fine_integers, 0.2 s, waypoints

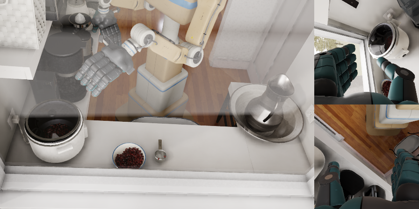R 305 -242 43, 0 0 -100, 0 100 0, 156, tips 0 -96 181, 43 93 184, 14 93 184, -14 93 184, -43 93 184. L 734 256 333, 87 -4 -49, -48 -34 -81, 59, tips 0 44 180, 43 -41 184, 14 -41 184, -14 -41 184, -43 -41 184. Camera 1168 919 1166, -51 -40 -76, -72 69 12
30474,-24161,4254,3,-31394,10,15640,0,-9582,18063,4273,9286,18367,1424,9286,18367,-1424,9286,18367,-4273,9286,18367,73382,25558,33269,-18908,13559,-11393,5932,0,4376,18044,4273,-4136,18397,1424,-4136,18397,-1424,-4136,18397,-4273,-4136,18397

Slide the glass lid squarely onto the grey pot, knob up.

30471,-24147,4263,10,-31397,11,15640,0,-9581,18064,4273,9284,18368,1424,9284,18368,-1424,9284,18368,-4273,9284,18368,70128,26539,33859,-18634,13604,-11407,5973,0,4434,18065,4273,-4162,18392,1424,-4162,18392,-1424,-4162,18392,-4273,-4162,18392
